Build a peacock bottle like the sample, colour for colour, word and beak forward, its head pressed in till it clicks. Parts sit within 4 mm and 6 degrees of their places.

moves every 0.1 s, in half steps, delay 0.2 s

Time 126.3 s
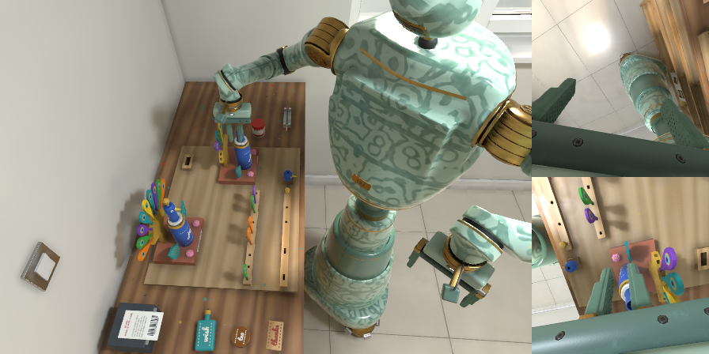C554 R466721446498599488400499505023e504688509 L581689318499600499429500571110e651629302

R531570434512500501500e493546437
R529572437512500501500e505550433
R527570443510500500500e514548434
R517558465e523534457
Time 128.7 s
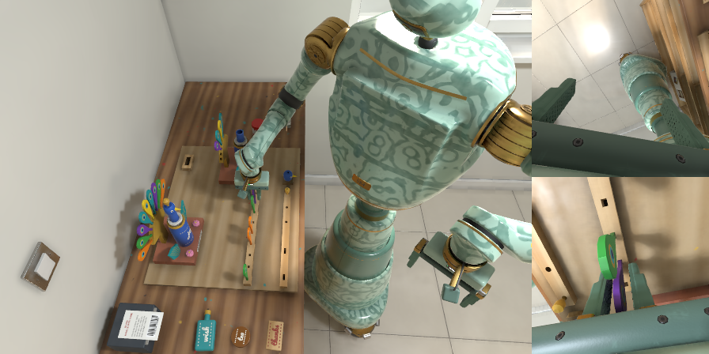C554 R477766425499600502400499505006e511706487 L581689318499600500429500571110e651629302

R502494501
R502472501500500500497
R498448503498500499500e495494507
R486430512496500499500e489486519
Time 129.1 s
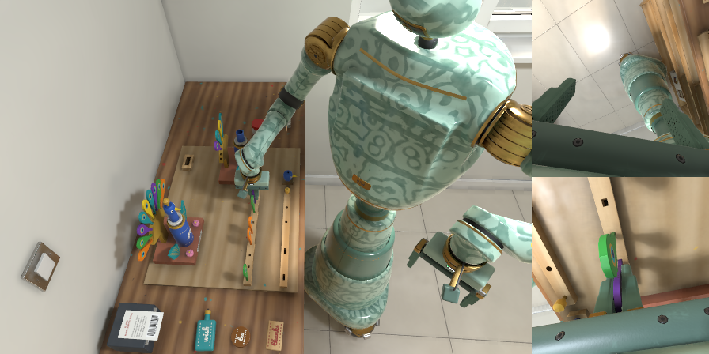C554 R477762425499600501400499506005e511706488 L581689318499600500429500571110e651629302

R473420525490500500507e478474536
R461416534486500500500e474464548
R456418542484500501500e478458556
R455422554483500500500e490456559
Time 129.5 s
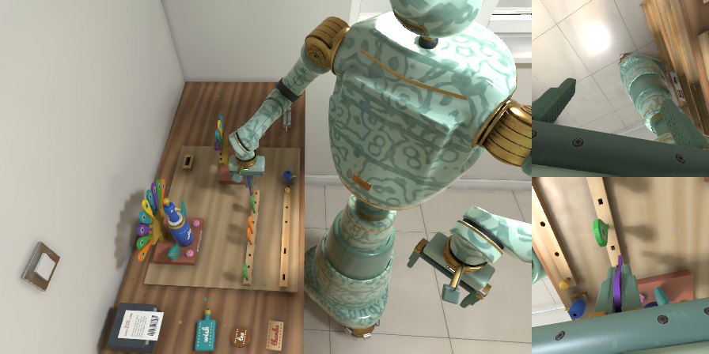C554 R471747430499600494400499506006e507701495 L581689317499600500429500571110e651629302

R461428563481498499500e506458561
R467438575482498502500e529466557
R475450585482500502500e549476549
R481464594482502502500e563486539
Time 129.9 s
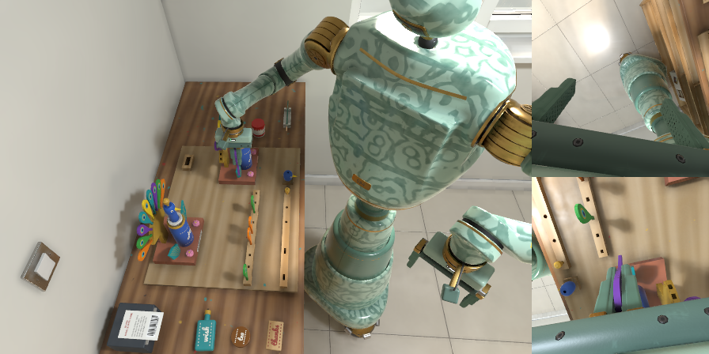C554 R463731443498598481400499505006e509692508 L581689318499600500429500571110e651629302

R486474600482500502500e566492531
R489480602483500500500e560492522
R491482604484500501500e551490518
R492482602484500501500e540488516
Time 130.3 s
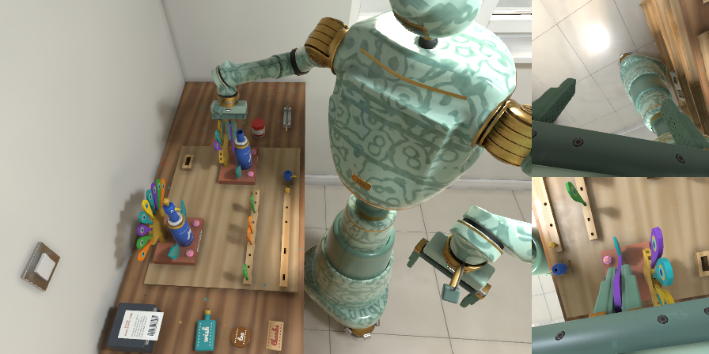C554 R459724464498594467400500505006e522689515 L581689318499600500429500571110e652629302

R490482601483502500500e526486516
R484488596483502500500e508486513
R474496582486500502500e490490508
R464518541492500501500e471506492
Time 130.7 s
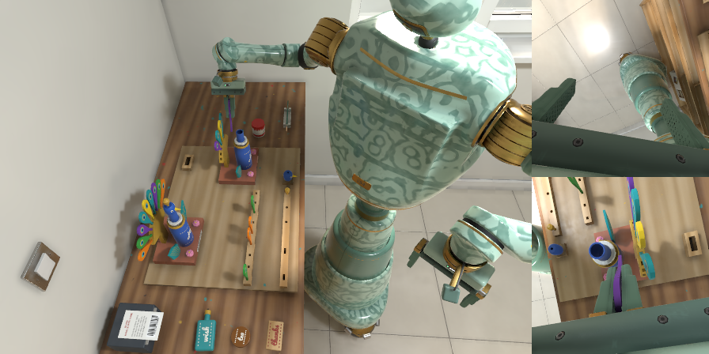C554 R456720486498589455400500505006e528686519 L581689318499600500429500571110e651629302

R458538497
R471544479
R488536479
R498520489
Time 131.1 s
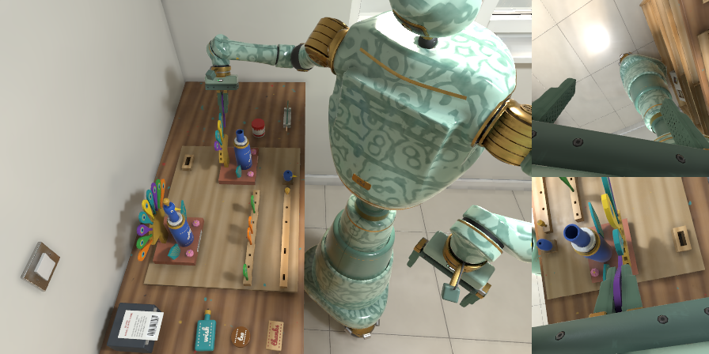C554 R449727489498587452400500505006e522689515 L581689318499600500429500571110e652629302

hold
hold
R500500500
hold
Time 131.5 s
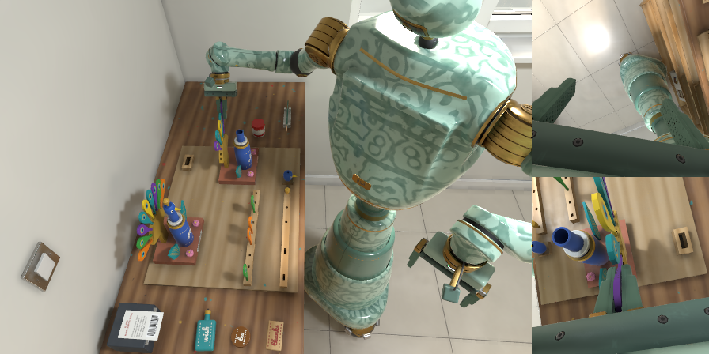C554 R448729488497588452400500505006e522691514 L581689318499600500429500571110e651629302

hold
R501504496
R500508493
R500510493
R499510494
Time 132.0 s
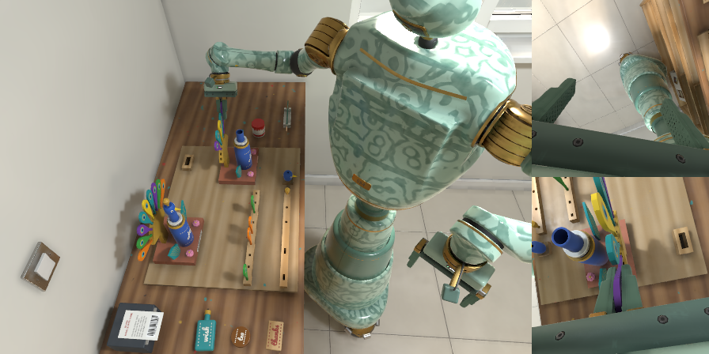C554 R448730487497588452400500505006e522692513 L581689318499600500429500571110e651629302

R500506497
R501500498502500501500
hold
hold
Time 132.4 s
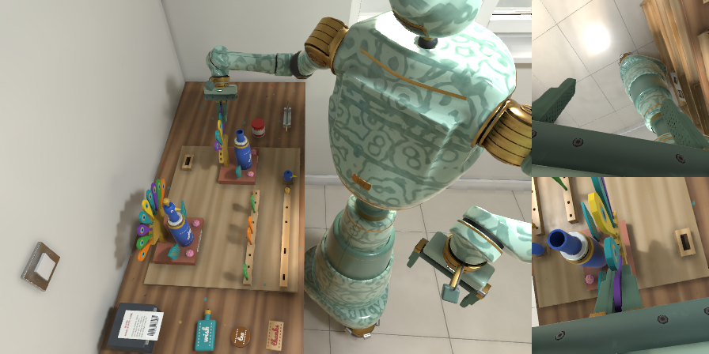C554 R448732486497588452400499505006e522692512 L581689318499600500429500571110e651629302

R500508497
R500514493
R500518490
R498518489
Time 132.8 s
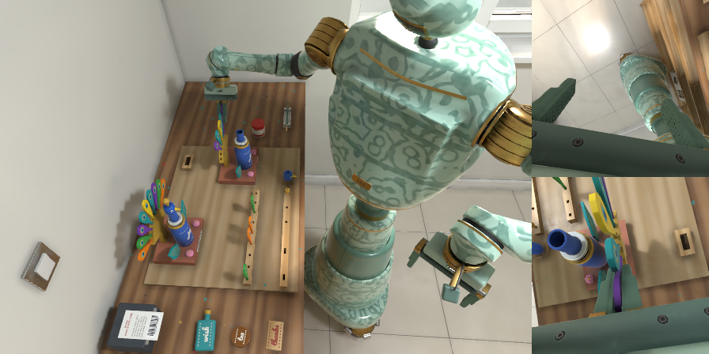C554 R448733485497588452400499505006e522693511 L581689318499600500429500571110e651629302

R500512493
R501504498500500500514
hold
hold
